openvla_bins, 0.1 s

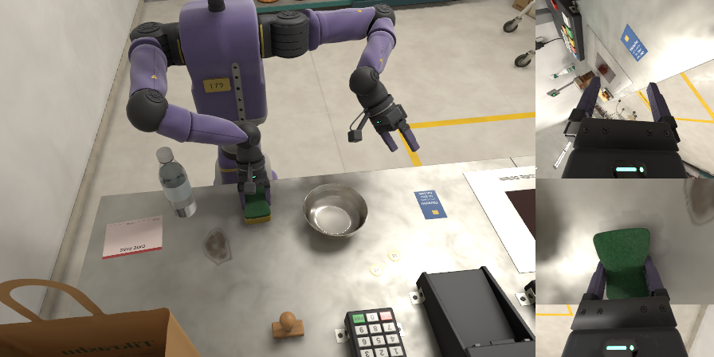R -30 60 923, 10 88 47, -99 15 -7, 51. L 316 -76 861, 57 79 22, -28 -7 96, 68. Camera 766, -5 -64 -76

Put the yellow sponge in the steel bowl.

133 125 125 128 128 128 185 128 128 128 128 128 128 255
